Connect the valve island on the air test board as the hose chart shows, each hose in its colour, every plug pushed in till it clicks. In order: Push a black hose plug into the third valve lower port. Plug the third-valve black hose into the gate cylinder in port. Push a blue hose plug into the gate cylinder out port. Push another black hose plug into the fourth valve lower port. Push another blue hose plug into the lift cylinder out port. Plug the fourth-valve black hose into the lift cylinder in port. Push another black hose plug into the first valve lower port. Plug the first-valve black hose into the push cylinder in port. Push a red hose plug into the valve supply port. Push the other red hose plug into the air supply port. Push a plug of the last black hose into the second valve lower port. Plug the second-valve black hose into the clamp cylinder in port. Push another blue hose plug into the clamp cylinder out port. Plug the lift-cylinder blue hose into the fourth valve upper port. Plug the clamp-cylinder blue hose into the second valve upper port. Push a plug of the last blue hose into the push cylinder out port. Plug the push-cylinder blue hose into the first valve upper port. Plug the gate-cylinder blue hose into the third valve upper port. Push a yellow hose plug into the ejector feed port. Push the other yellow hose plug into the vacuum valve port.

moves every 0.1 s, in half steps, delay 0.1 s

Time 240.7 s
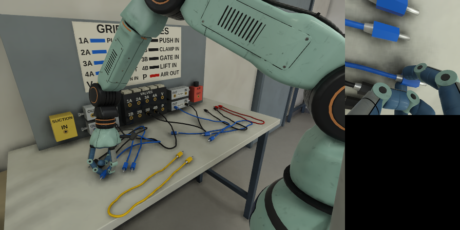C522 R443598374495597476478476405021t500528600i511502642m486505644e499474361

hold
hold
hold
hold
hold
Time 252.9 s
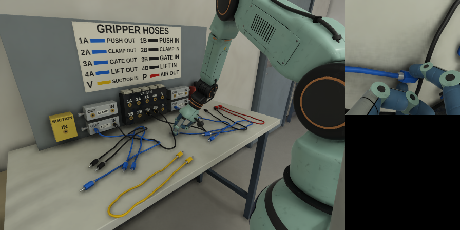C522 R506600444450587501413450501028t500528600i517509646m483509647e545473396

R500504500t500500502
Ri499500501
hold
hold
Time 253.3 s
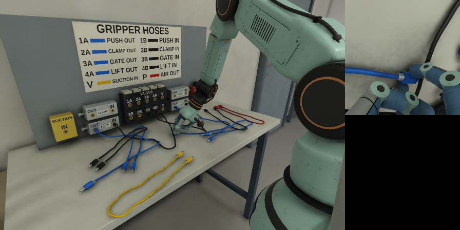C522 R506600444450587501413450501029t500528602i517510646m484510646e545473396

hold
Ri500499499
Ri489493496m510494497
Ri487492494m512493494
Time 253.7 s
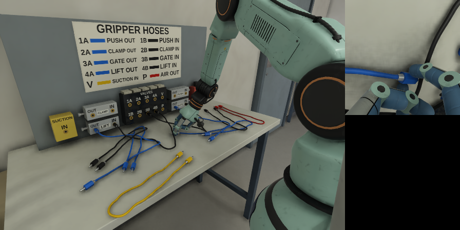C522 R506600444450587501413450501028t500528603i516510647m484510647e545473396

Ri491494496m510493495
Ri493497497m508495496
Ri494498497
Rm507496497
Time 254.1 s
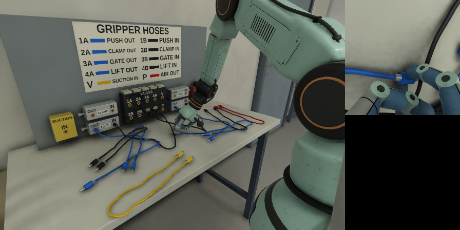C522 R506600444450587501413450501023t500528603i513506646m486507646e545473396

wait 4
R510492499
R523482499
R534476500t500500499
R540474500m505499498
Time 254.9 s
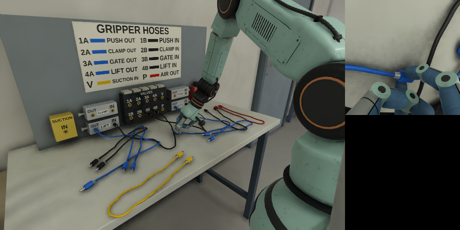C522 R508598444450587501413450501021t500528603i512506645m487505645e547471396

R532466502m505500498
R519464500
R508476499t500500501
hold
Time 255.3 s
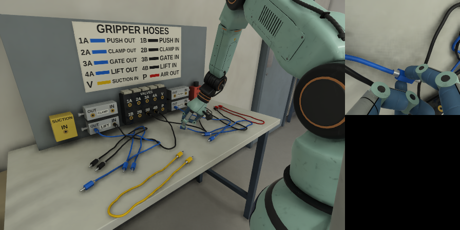C522 R515591444450587501413450501020t500528602i512505645m488505645e551466393

hold
R500500500
Rt500499497i506504499m494504499
hold
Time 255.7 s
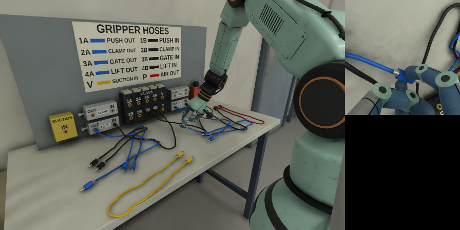C522 R515590443450587501413450501020t500528602i512505645m488505645e551465393

Rt500500498i506503499m494503499
Ri508505501m492505501
Rt500500501i504503502m496503502
Rt500500501m498502502
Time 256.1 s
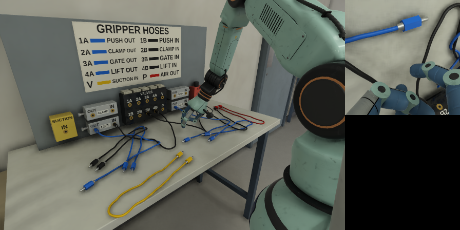C522 R515590443450587501413450501032t500528600i520510644m480510644e551465393

Rt500500502i499500502m501501502
hold
Ri499500501
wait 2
R497484499
R491468497501500502500
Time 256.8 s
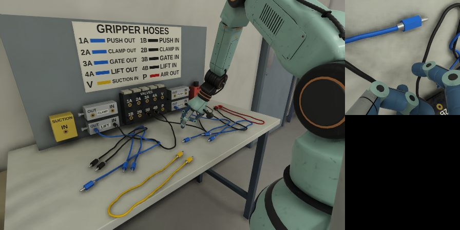C522 R515590443450587501413450502034t500528602i520511647m480511647e551465393

R475466494
R461472492
R460482492499500503500
R464490493
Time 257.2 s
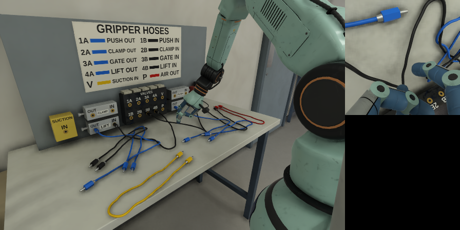C522 R509583442449586501414449501034t500528602i520511647m480511647e549461389

R480496496
hold
hold
R500500500
hold
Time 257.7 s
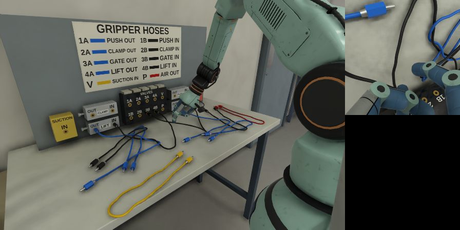C522 R505582441449586501414449502033t500528602i520511647m480511647e547460388

B502496500
B506488500
B511480499
B514474499
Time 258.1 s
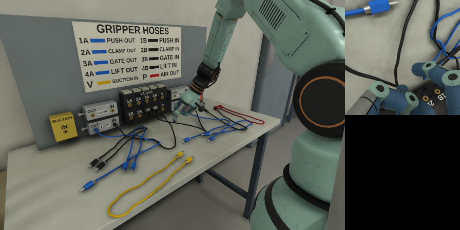C522 R506582444449586501414449502034t500528602i520511647m480511647e548460390

B515471499
B515470500
B514472500
B512477499
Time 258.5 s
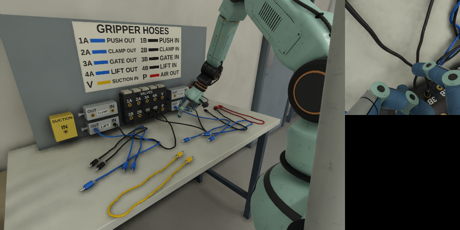C522 R512582458449586501414449502034t500528602i520511647m480511647e554460403

B509484499
B504492500
hold
hold
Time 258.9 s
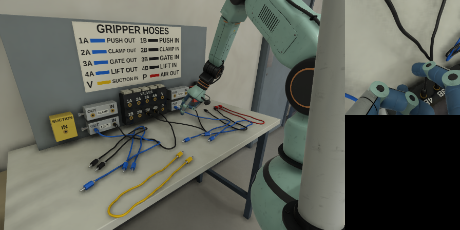C522 R515582465449586501414449502033t500528602i520511647m480511647e557460411

hold
hold
hold
hold
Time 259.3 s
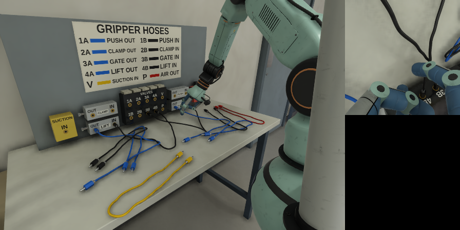C522 R515582464449586501414449502034t500528602i520511647m480511647e557460410

hold
R504500505
R519500527499506498500
R538500553496516495500
R551500572492536488500
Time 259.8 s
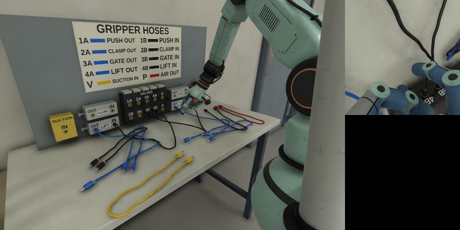C522 R517582467449586502414449504033t500528602i520511647m480511647e558461411

R558500582490554482500
R558500582489562480500
R555500579489566480500
R553500577493570484500
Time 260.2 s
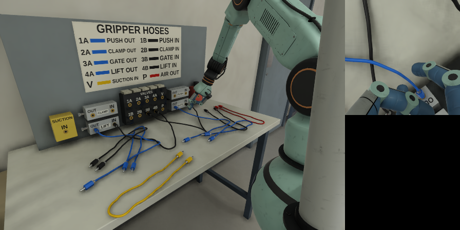C522 R530582484461591511417460538034t500528602i520511647m480511647e562464415

R555498579498572486500
R558500580503570491500
R556500583506564494500
R552500576507546496500
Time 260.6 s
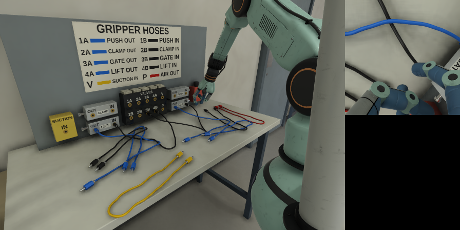C522 R543582501479595524444468576033t500528602i520512647m480511647e563469418

R544500563506526498500
R526502536504512499500
hold
R500498500
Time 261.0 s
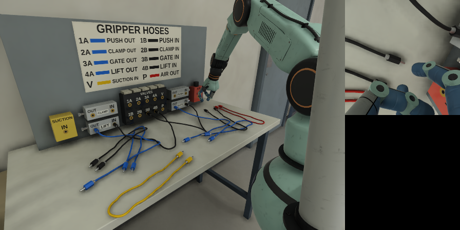C522 R552582514486594530463467586033t500528602i520512647m480511647e566475423

hold
R501504502
R507528502
R513554500503502501500
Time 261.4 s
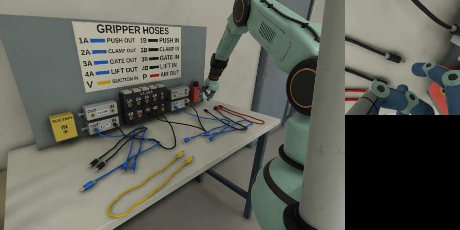C522 R552582514487594531463466586034t500528602i520512647m480511647e566475423

R515564499
R513560500
R506550500
R502536499
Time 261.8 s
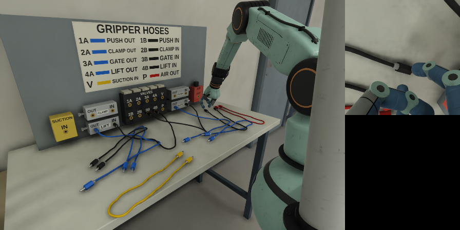C522 R555595514487594532464465586033t500528602i520512647m480511647e567482426

R500518500
hold
R500502500
hold
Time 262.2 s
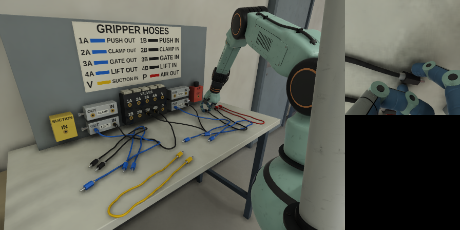C522 R555599514487594532464465586033t500528602i520512647m480511646e567485428

Ri499500500
R500500500m500500501
R499498498
hold
hold
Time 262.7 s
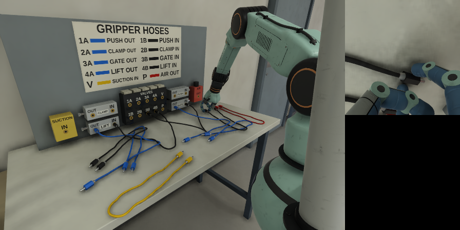C522 R555599514487594532464465586033t500528602i519512647m480512647e566484428

hold
Rm500500499
hold
Ri494496501m506496501
Ri487492493m513492493
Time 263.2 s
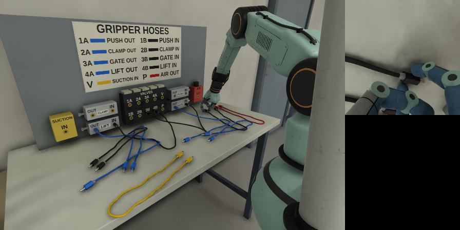C522 R555599514487594532464465586032t500528602i519511647m481511647e566484428

Ri487492493m513492493
Ri487492493m513492493
Ri486495492m514495492
Ri486497492m515497492
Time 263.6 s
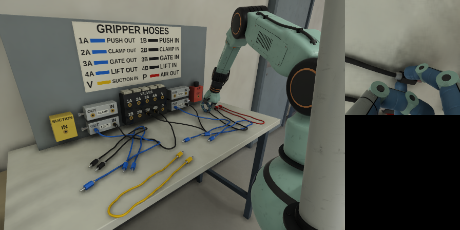C522 R555599514487594533464465586020t500528602i512504644m488504644e566484428

Ri486498492
Rt500500498
Rt500500497m514498493
hold
hold
